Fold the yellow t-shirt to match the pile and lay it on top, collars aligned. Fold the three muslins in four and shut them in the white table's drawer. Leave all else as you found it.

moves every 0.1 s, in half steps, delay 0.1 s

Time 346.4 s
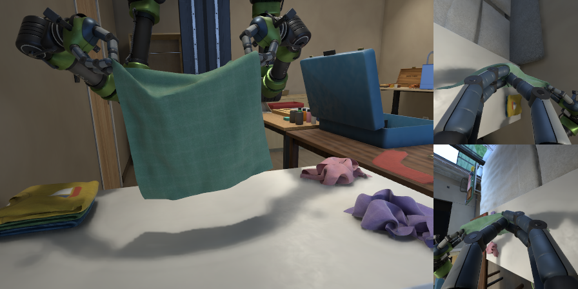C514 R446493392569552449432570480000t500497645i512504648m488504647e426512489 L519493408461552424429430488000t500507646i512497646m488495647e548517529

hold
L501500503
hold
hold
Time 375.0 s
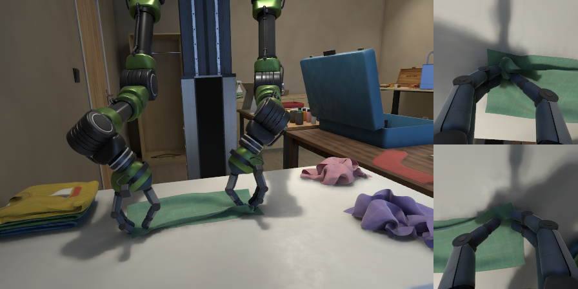C514 R448585393500600499402500479016t500483645i512516647m488516647e436506473 L515585415501600500403501478016t500517646i512484646m488484646e544513503

R507496456492508498500 L521498450
R507498461492508498500 L519498454
R507498465492508498500 L516498459
R504496475492508498500 L514498469
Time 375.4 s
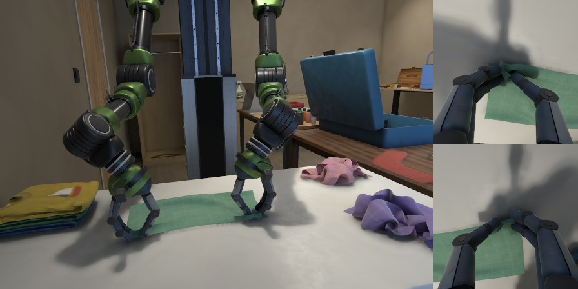C514 R450585385501600495401500484016t500483645i512516647m488516647e436503467 L519585406501600500402501478016t500517646i512484646m488484646e544509494

R503496486492506498500 L512496477
R501490494 L509492487
R500484500 L506484492
R501476503 L505476496
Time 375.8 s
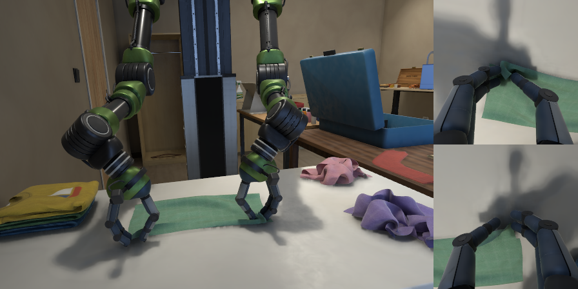C514 R450585381502600491401501488016t500483645i512516647m488516647e436502466 L521585401501600500403501478016t500517646i512484646m488484646e545507489

R501468503 L504468497
R501460503 L503462499
R500456504 L503456499
R499456506 L502456501
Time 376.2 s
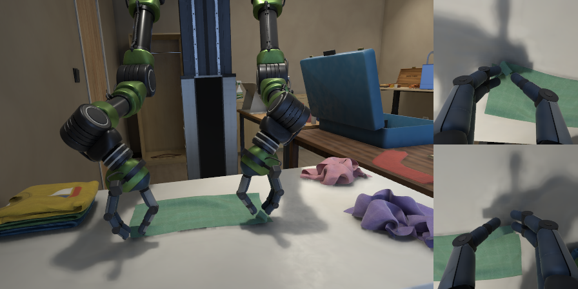C514 R450580380502599490401501488016t500483645i512516647m488516647e436503468 L521580400501600500403501478016t500517646i512484646m488484646e545507489

R499460506 L502458501
R500472504 L502472501
hold
hold
